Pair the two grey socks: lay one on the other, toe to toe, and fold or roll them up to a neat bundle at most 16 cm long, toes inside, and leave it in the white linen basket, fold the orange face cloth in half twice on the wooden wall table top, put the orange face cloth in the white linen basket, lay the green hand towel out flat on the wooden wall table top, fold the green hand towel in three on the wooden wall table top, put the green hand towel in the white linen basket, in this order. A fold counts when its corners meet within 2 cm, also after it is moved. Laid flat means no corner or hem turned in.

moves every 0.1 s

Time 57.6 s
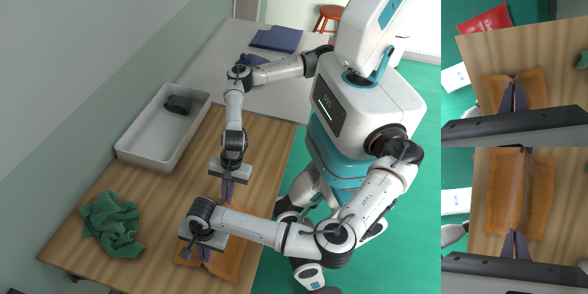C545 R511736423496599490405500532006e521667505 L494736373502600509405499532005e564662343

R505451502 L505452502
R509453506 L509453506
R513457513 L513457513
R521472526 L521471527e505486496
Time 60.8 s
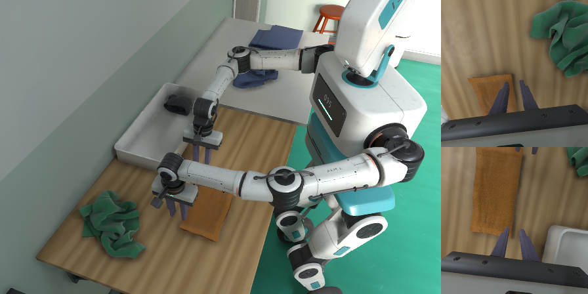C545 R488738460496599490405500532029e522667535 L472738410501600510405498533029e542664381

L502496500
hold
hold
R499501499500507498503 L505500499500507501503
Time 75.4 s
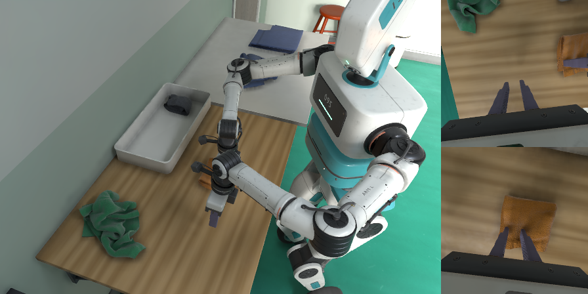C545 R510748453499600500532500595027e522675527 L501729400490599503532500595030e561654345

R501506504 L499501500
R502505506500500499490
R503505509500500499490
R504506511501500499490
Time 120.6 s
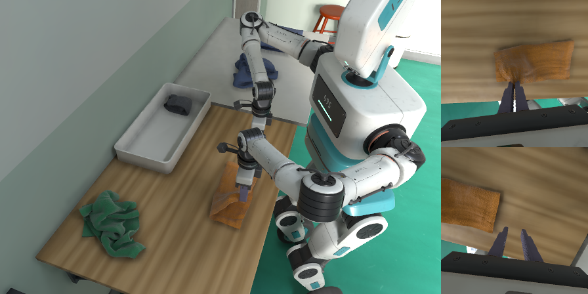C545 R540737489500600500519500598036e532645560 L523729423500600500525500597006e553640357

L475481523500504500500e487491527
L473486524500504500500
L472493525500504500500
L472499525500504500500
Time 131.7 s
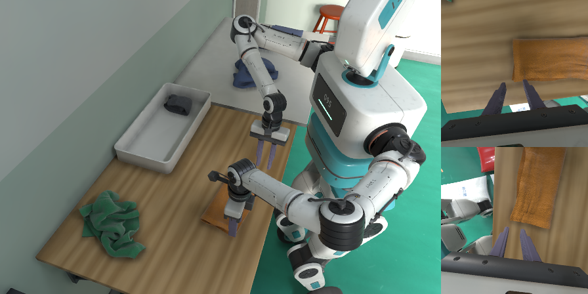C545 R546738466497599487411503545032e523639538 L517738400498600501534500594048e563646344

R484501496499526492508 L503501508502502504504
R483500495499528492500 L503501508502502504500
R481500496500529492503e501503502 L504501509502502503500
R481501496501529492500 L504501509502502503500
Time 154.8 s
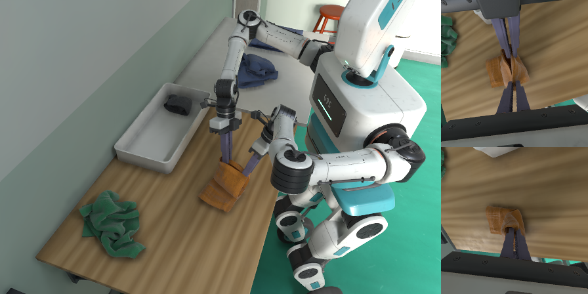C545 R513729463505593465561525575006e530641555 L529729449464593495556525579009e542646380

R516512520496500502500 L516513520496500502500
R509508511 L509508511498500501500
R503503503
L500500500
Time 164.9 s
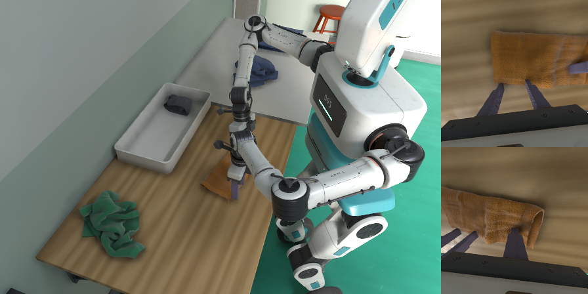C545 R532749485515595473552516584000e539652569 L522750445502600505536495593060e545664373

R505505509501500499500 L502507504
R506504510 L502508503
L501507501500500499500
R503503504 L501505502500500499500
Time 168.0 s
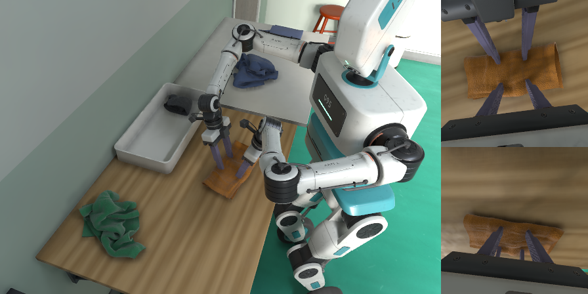C545 R512748477526595485550500586062e525651548 L527747468475596515551500586062e541663385

R502517502500500500493 L503516500500500500494
R501510502 L502510501
R502508504500500500490 L503508502500500499490
R503508505 L504508503500500499490
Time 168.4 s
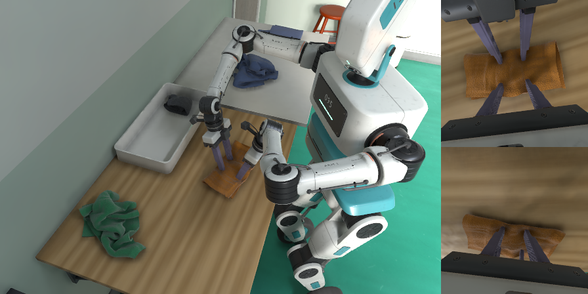C545 R512749478525596485550500586053e525653548 L528749468473595515551500586056e541665385

R503509505500500500490 L504509504500500499490
R503508505 L503509502499500499490
R502508505500500499491 L504508503500500498490
R503508505 L503508502500500498493
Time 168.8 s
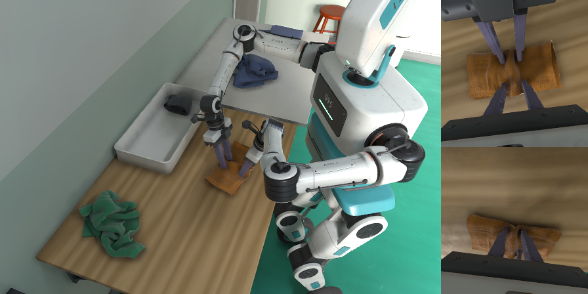C545 R513749479525596485551501586036e526653550 L529749470473595516551500586037e541665387

R503509505501500500493 L503509503500500498490
R503508506 L503509502499500499500
R503508506500500499490 L503508503499500499490
R506508510500500499490 L506508507500500499490
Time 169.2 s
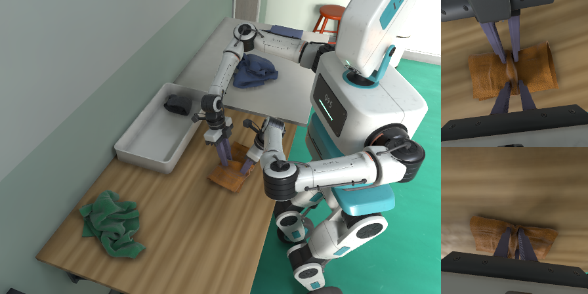C545 R513749480525596484551501586022e527652551 L530749471473595515551501586023e541665388

R507509512501500499490 L506509508500500499490
R506508510501500499490 L506509507500501498490
R504508507501500499491 L503508503500500498492
R503508505501500499492 L503508501500500498493
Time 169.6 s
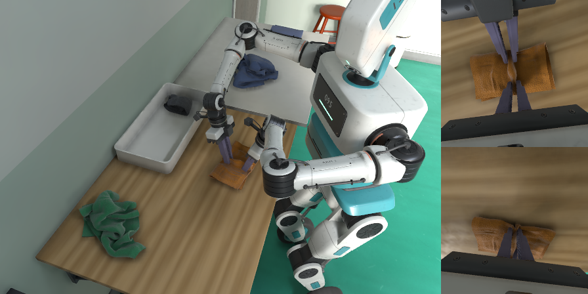C545 R515749482524596484551502586013e528652553 L531749473473595515551501586012e541666390

R502508504501500499493 L502508500500500499494
R502508504502500499493 L502508500500500499494
R502508504502500499494 L502508500500500498494
R501508504501500499494
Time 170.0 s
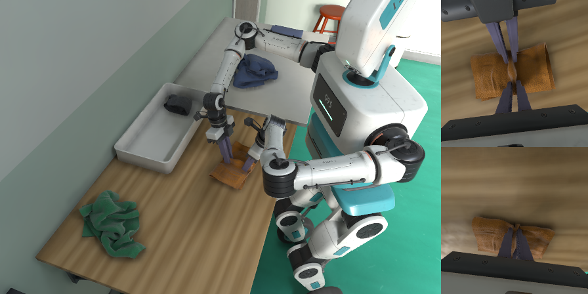C545 R515749482525596484551501586012e528652553 L531749473473595515551500586012e541666390

R501508504501500499494
R501509504501500499494
hold
hold
hold
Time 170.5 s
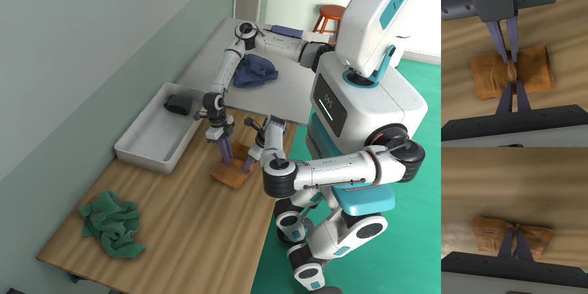C545 R515749482525595484551501586012e528652553 L531749473473595515551500586011e541666390

R502496505503499499500 L502496501501500498500
R502483506506499498500 L503483503503500496500
R501468505507499497495 L503468505506499495500
R500456505508498496495 L503456506507498495500
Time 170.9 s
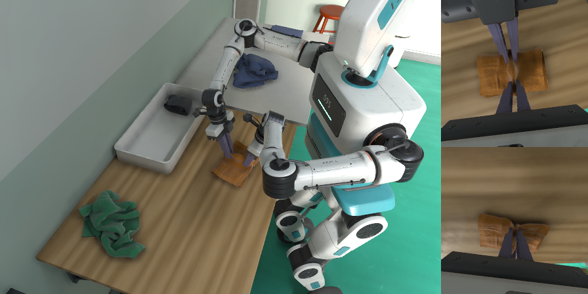C545 R516742484528595490550494587010e528648552 L531741475477595520550494586010e541663387

R500452507508498496495e499473490 L503453507507498495500
R501454510509497496500 L503455510508497495500
R503462518509494496500 L506463521508494495500
R505471527510490497500 L509473532508491495500
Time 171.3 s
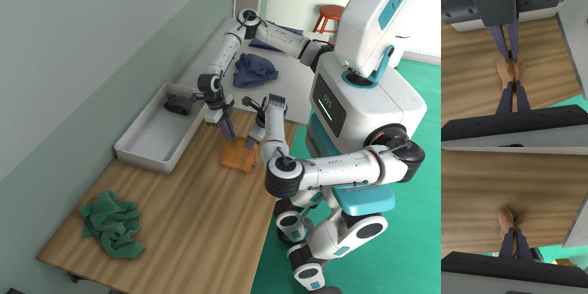C545 R517723488534594504544481588010e528638550 L533722480482594530544480588010e541656385

R507480534509488497500 L511482540508488496500
R508486536508487497500 L512488542508487497500
R507490531507488497500 L511492538507489498500
R505493525506491497500 L508494529506491498500
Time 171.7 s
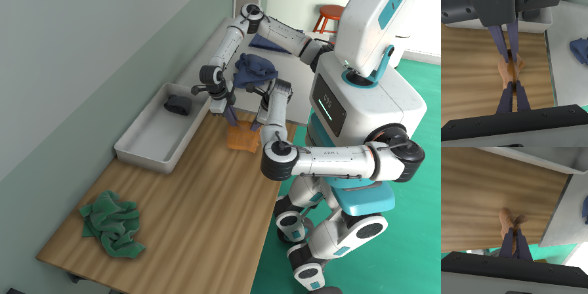C545 R520716502535591520527469591009e531635552 L537716497481591537527469591010e540656398

R503496514504494498500 L505497516
hold
L500501501
R499500500 L500501500
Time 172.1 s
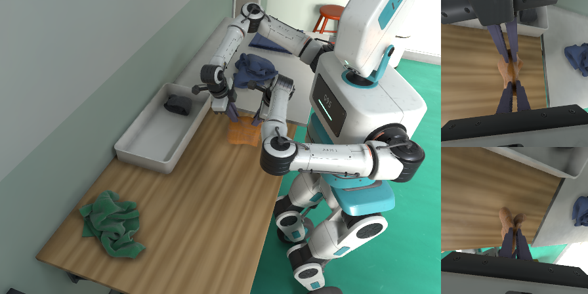C545 R520715506536590525522466591009e531634553 L538715501480590539523466591010e540656401

L500501500500499500500
hold
hold
hold
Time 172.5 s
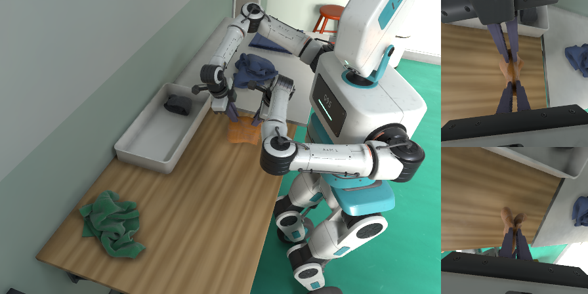C545 R520715506536590525522466591009e531634553 L538715501480590539523466591010e540656401

hold
hold
hold
hold
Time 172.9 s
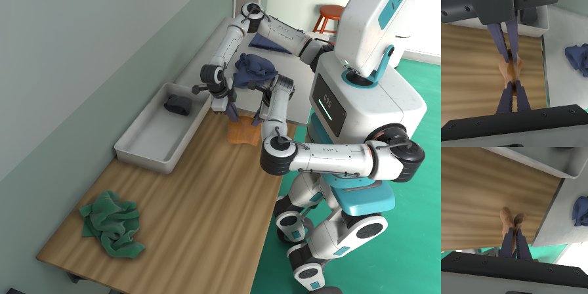C545 R520715506536590525522466591009e531634553 L538715501480590538523466591010e540656401

hold
hold
hold
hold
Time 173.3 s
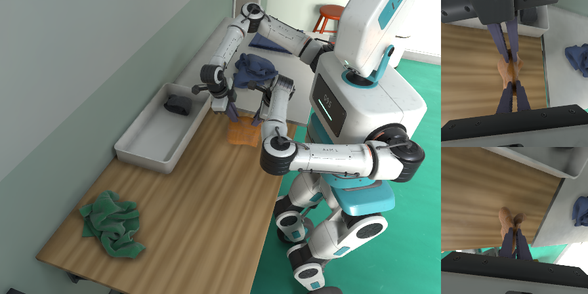C545 R520715506536590525522466591009e531634553 L538715501480590538523466591010e540656401

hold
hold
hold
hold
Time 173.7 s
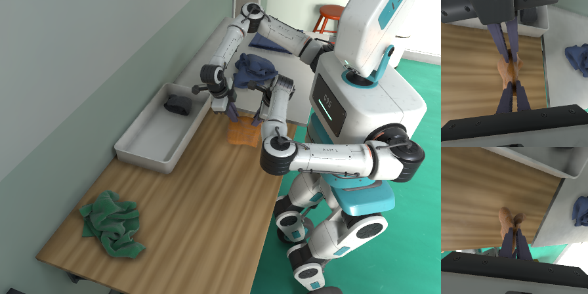C545 R520715506536590525522466591009e531634553 L538715501480590538523466591010e540656401

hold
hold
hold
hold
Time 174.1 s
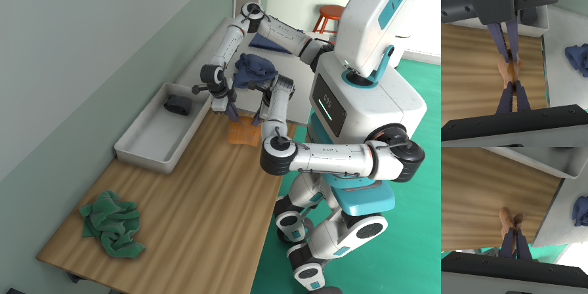C545 R520715506536590525522466591009e531634553 L538715501480590538523466591010e540656401

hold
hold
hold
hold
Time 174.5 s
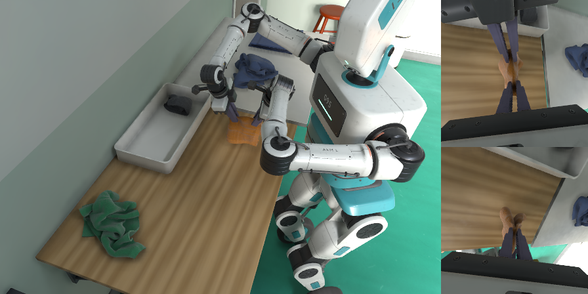C545 R520715506536590525522466591009e531634553 L538715501480590538523466591010e540656401

R498509494502500500500 L499508494502500499500
R496517487503500499500 L497517486503500499500
R493521477505500499500 L494521476506500498500
R491521470507500499500 L492521469507500497500
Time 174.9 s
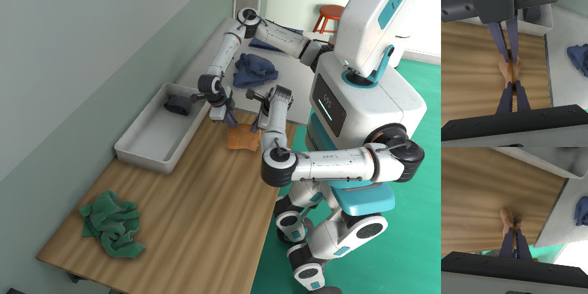C545 R519721500537588529522462590009e526637544 L537721496480588543522461590010e540661392

R490518464510499498500 L491518464509500497500
R490515462510499498500 L491515462510500497500
R490518463510500498500 L491517463510500497500
R490522466510500498500 L492522465510500497500
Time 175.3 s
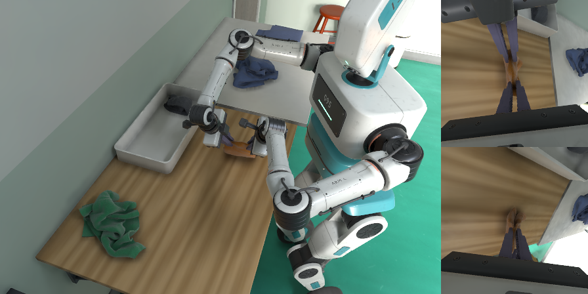C545 R515729484541581542520448583009e519646518 L533729479484582555521448583010e548670367

R491526468508500499500 L492526467508500497500
R491527469505500500500 L492527469505500498500
R491526472503499500500 L493526472503500499500
R492524475501499501500 L493524474
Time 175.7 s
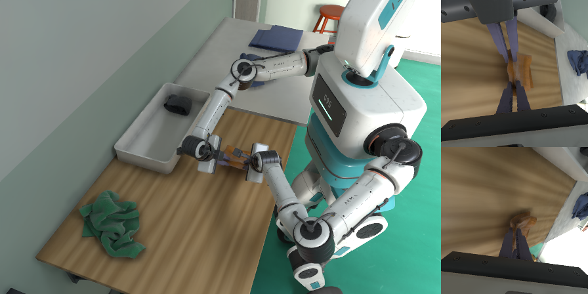C545 R512740470543576549518440578009e523660494 L530740466486576563519440578010e559677352

R493518478499500504500 L494519477
R494512482498500505500 L495512481500500500500
R496506490498499504500 L497506489
hold
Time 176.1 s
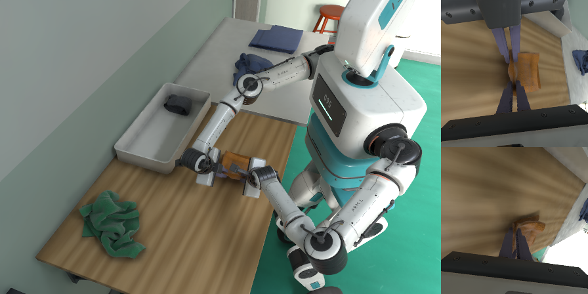C545 R510746462538579548520442579009e526665486 L527746458486576563519439577010e564678347

hold
hold
R499500500500500500517 L501500500500500500516
hold
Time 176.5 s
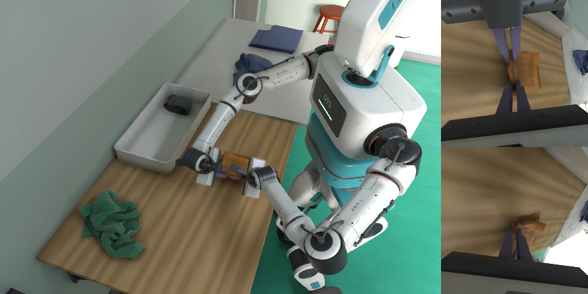C545 R510746462538579548521442579009e526665486 L527746458486576563519440577010e564678347

hold
hold
hold
hold
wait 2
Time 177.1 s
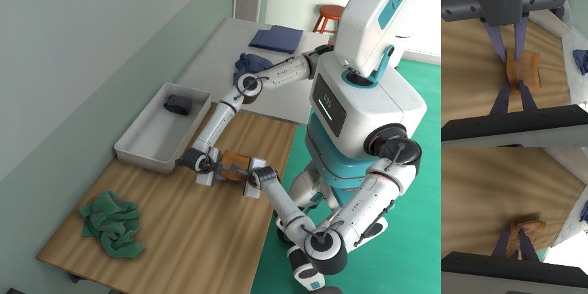C545 R509746462538579548521442579026e526665486 L528746458486576563519440577026e564678347

hold
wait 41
R500499499 L500498499
R498493493497500500500 L498493493496500501500
R496486486493500500500 L496486486492500502500
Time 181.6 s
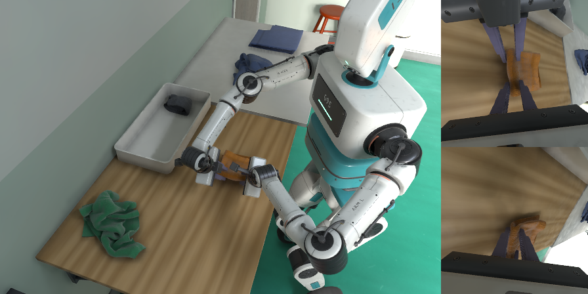C545 R509744460538581545521445581026e526664486 L527744455485579560520443580026e564677346

R496478485490501500500 L496478485488500503500
R497474489488501502511 L497474486486500503503
R500479498487500505500e488465540 L499477486487501503500
R505486506487499507528 L501483483489501501507
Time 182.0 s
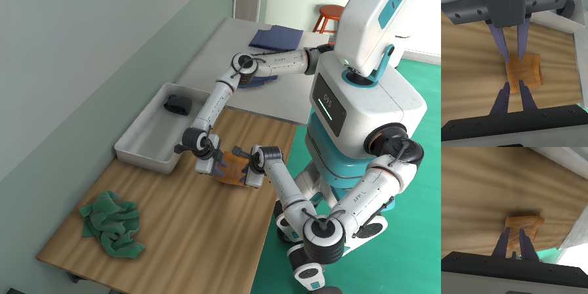C545 R508735457534589530523462589027e522653496 L526734449482588544522460589031e560666347

R510492513488498510500 L503488479490501500500
R513498518488498512535 L504493476491502499504
R515501521488498513500 L505495473492502498500
R516502522489498513514 L506496472493502498503
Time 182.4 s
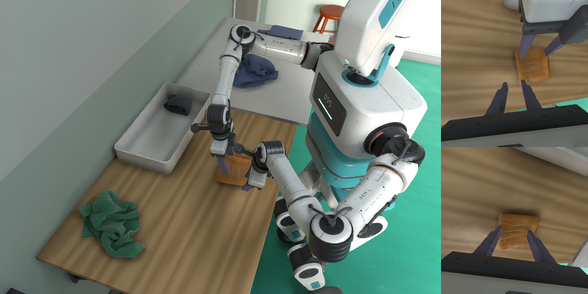C545 R513734465514598512525484595080e520640522 L528730438485593533524471593040e561660345

R516502521490498512500 L506496473493502498500
R515502520491498511500 L505496475493502498500e506488493
R511501514493498508500 L503497483495502498500
L501499493
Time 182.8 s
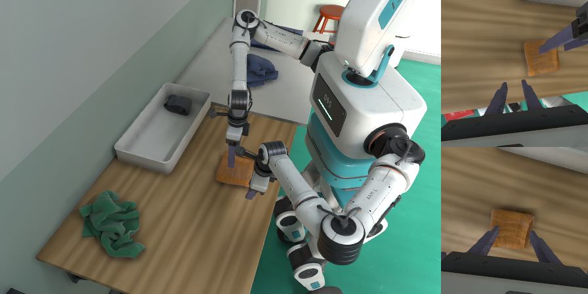C545 R519734473499600500524500597085e525636540 L531729429488596526526478594040e565655341

L499500498499500500500
hold
R501500500 L500500501
hold
